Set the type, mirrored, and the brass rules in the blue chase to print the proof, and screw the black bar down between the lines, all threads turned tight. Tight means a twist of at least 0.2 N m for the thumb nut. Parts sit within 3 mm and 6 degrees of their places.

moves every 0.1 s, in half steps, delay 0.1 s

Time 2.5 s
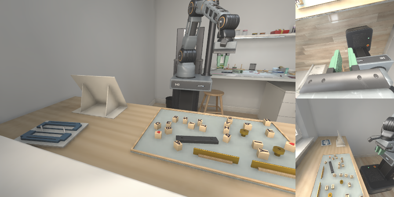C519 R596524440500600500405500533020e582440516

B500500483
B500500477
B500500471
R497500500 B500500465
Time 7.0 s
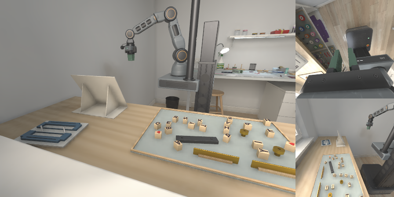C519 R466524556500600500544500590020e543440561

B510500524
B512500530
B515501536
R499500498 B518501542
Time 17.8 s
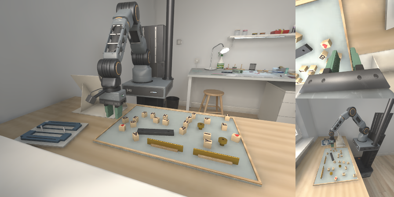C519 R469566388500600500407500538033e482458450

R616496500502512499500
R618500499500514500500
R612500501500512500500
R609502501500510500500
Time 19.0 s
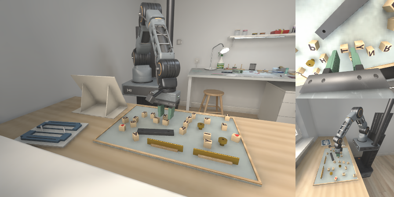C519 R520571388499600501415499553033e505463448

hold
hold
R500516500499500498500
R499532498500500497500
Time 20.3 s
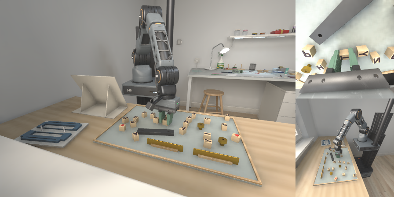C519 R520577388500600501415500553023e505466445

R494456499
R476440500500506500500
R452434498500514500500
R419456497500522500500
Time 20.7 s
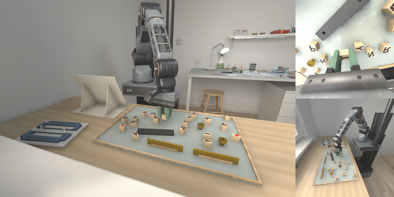C519 R518568388500600500416500554023e503461449

R392482494500528500500
R379496493501532502500
R378498494501534502500
R378500494501536502500
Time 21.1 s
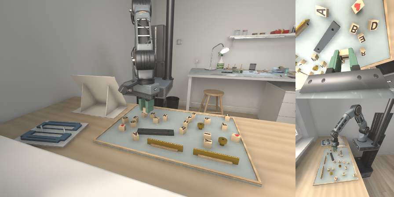C519 R493562387501600500431500573023e490457451

R378502494501538502500
R379502493498540501500
R379500493498542501500
R378500494501542502500
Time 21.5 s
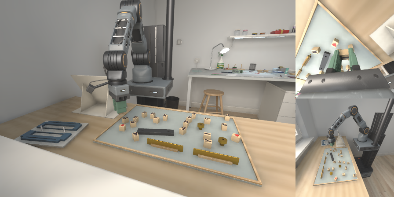C519 R466562385501600500456500590023e478460450

R380500495501540502500
R379500493498540501500
R378500494498538501500
R382500494500534500500
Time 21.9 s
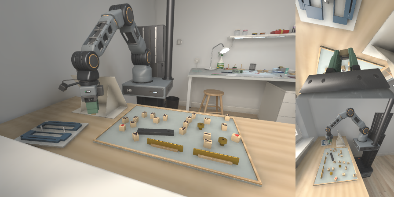C519 R439562384501600500485500599023e465466449

R385502494500532500500
R396504496501526502500
R410506495500520503500
R430516496498514501500
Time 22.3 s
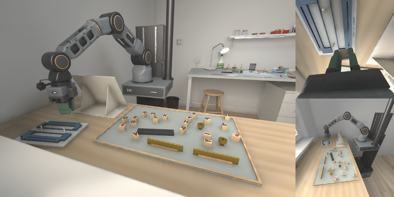C519 R415562384501600501507499600023e454475447

R449526497500510500500
R473530497500506500500
R492526499
R500514500
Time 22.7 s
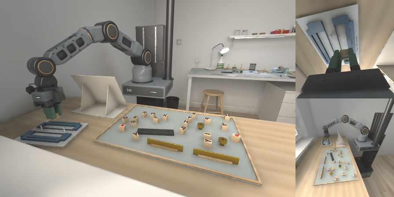C519 R406567383501600501514499599023e450482446

hold
R502500499
hold
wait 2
R499520498
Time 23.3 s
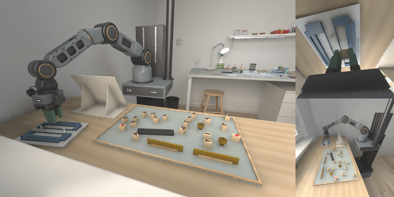C519 R406569383501600500514500599023e449483446

R498536497
R499532498
R500514500500500503500
R501510502
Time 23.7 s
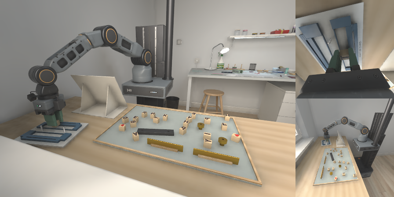C519 R405575383501600500514500599023e449486444

R500510500
hold
R500500500
hold
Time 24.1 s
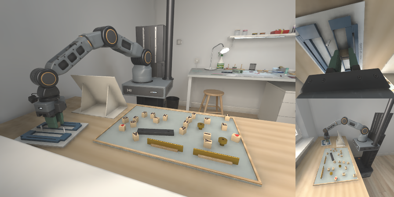C519 R406576383500600500514500599023e449487444

hold
R500500500500500500510
R500500500500500500505
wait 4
R500488500
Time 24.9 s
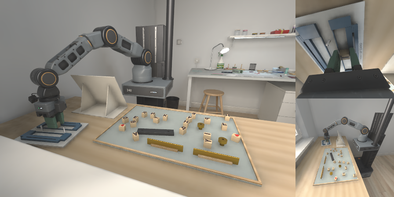C519 R406576383500600500514500599028e449487444

R500466500
R518446504500500500503
R550438511
R582450518
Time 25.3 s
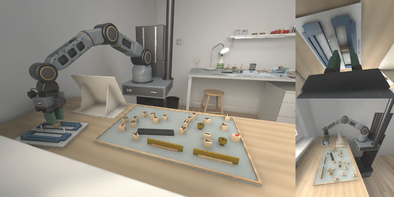C519 R409568383500600500514500599028e453477447

R607476522
R621496521
R628500521
R626500520
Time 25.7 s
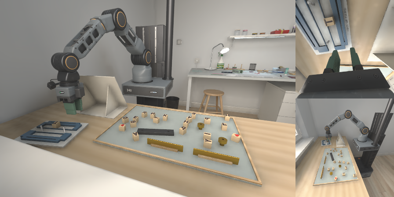C519 R432563388499600500514500599031e465463451

R626500520
R627500522499508491500
R629500525496522478500
R629500528492534464500
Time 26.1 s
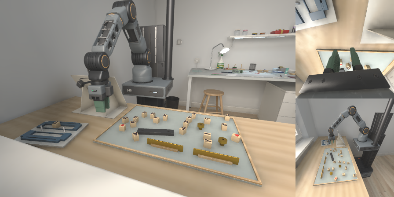C519 R460563392503600499519500598031e477456454

R630500530486544456500
R618500531483544456500
R605500533484540460500
R584504531485532469500
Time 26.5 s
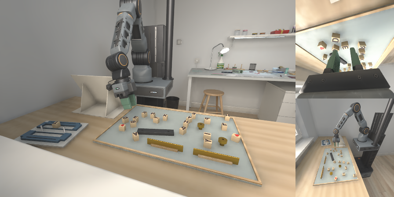C519 R487563399530594483548500588031e483450461

R564514528486524478500
R538524519491516487500
R517530510495510494500
R505524504
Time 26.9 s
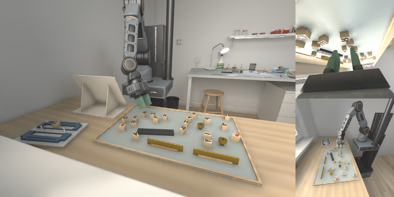C519 R500566404539587470562500579031e485450461

hold
hold
hold
R500516497499500498500
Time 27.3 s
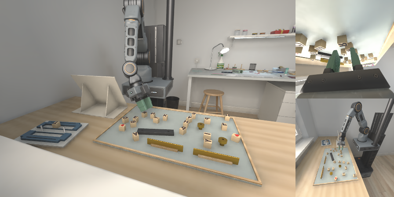C519 R500569404539587469562500578031e485450460

R500532497
R502528499
R501514502500500500469
hold
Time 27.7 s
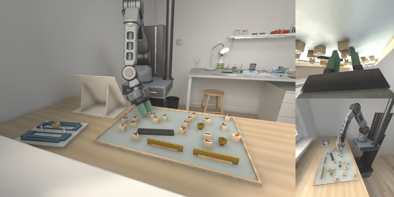C519 R500574404539586469562500578031e485454455

R500502500
hold
hold
hold
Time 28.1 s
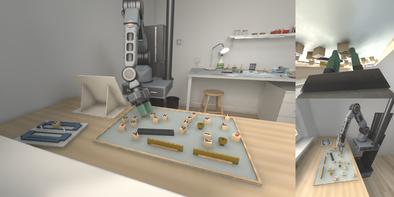C519 R500574404539586469562500578028e485454455

hold
hold
R500496500
R498478501
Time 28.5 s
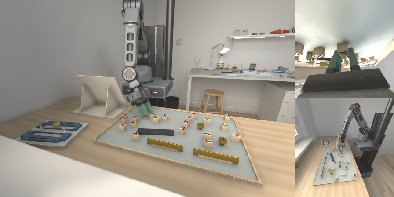C519 R500574404539586469562500578023e485454455

R498456497499496498500
R489442481499476498500
R474438464500456500500
R453458448501436502500
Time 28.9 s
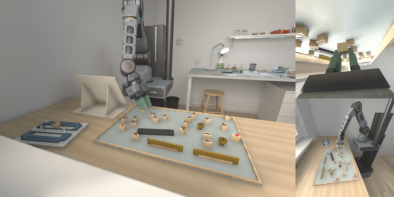C519 R498562400545586476548500588023e483450461

R434482439501420502500
R421498446503412500500
R419502460500412500500
R420502471498412501500
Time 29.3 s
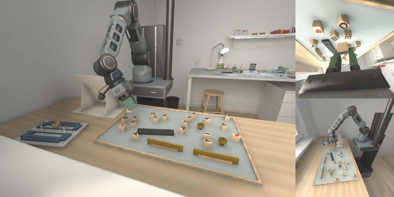C519 R483560390551586504494499600023e476459451

R422500477498412501500
R421500486500412500500
R420500491501412502500
R419502497501412502500
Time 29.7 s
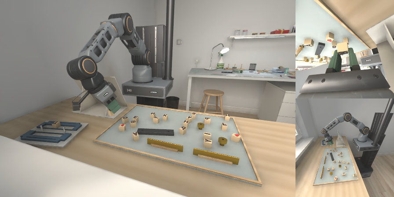C519 R463560385535586537427500568023e469478439

R418502500500412500500
R420500501500412500500
R418500502498410501500
R416500504498410501500
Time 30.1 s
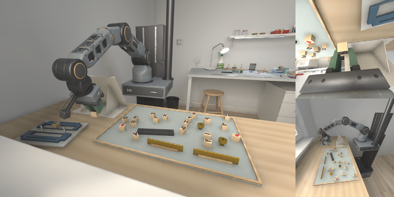C519 R445560386504586550400500508023e468485435

R414500503500410500500
R412500501500410500500
R411500500498410501500
R406500499498410501500
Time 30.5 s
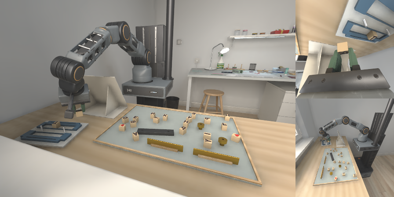C519 R425560387472586542417501444023e466481438

R404500497499412498500
R405500492499418498500
R412504487498428501500
R426514487498442501500
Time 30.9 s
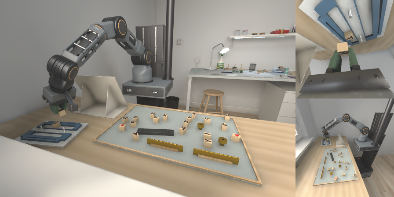C519 R404560386454586519464501407023e460477443

R447526489497458500500
R471530491497474500500
R491528494497488500500
R500518497
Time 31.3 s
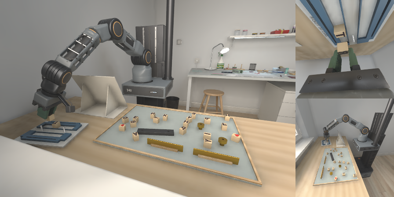C519 R396566384451587508485501401023e456479443

R503506500500498500500
R503500500
hold
R502502499
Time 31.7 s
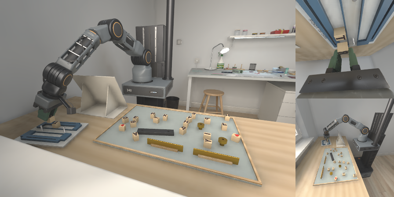C519 R396567384451587508486501401023e456480443

R500516500
R500532500499500498500
R500528500
R501516502
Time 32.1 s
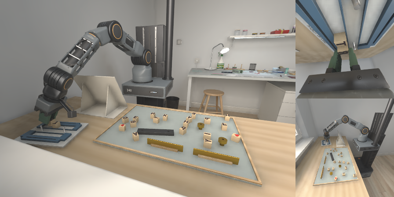C519 R396572384451587507486500401023e455482442

R501510502
R500510500
R500506500
hold
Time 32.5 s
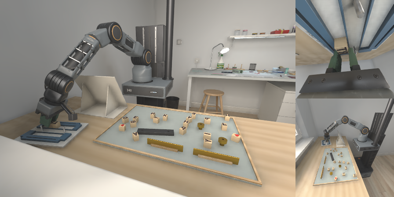C519 R396574384451587507486500401023e455483442

hold
R500502500502500499510
R500502500502500499505
hold
hold
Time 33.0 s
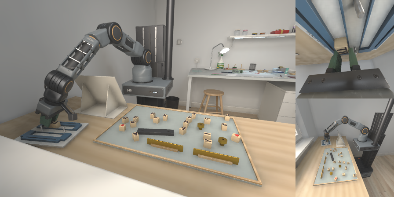C519 R396574384452587508486501401024e455483442

hold
hold
R500490500
R500468500
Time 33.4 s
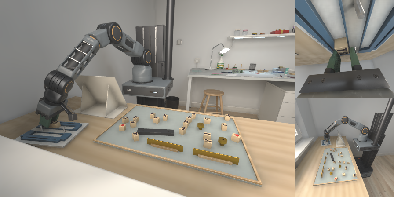C519 R396574384452587508486501401028e455483442

R517454500499502498504
R552456500499504496500
R586468500500504493500
R608484499499506491500
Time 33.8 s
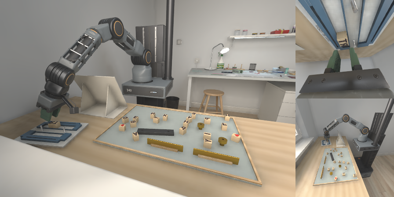C519 R401566384453588508484501401028e458477444

R620496500499508491500
R622502498499508488500
R623502500498508487500
R623502500498510487500
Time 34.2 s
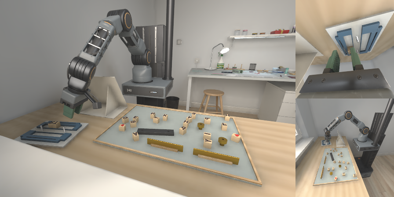C519 R430564384461592509479500402032e472467444

R623502500498512487500
R625504499497512485500
R624502497496510484500
R622502498496510484500
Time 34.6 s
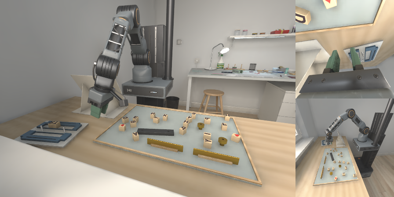C519 R457564383470595509471500404032e483464445

R625502499496512484500
R626500498494512485500
R625502499495510486500
R625502499495510486500
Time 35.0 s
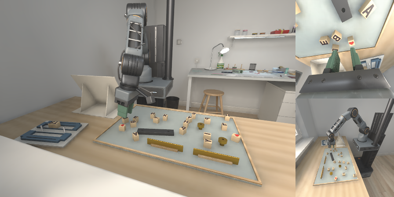C519 R484564383482598507463500407032e493463446

R624502497495510486500
R625502496495510486500
R624502497495510486500
R619500498495508486500
